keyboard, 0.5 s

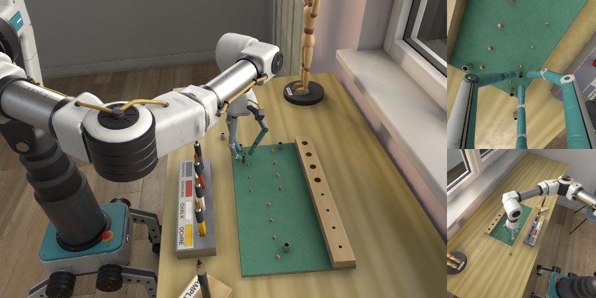R 4 626 711, 0 100 0, -100 0 -5, 25, tips 0 -19 199, 17 10 199, -16 9 199. Base. Camera 1411, -5 65 76, 100 8 0

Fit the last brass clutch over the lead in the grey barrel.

> d1 f15 w1 x8 thumb 0 1 0 index -2 -1 0 middle 1 -1 0
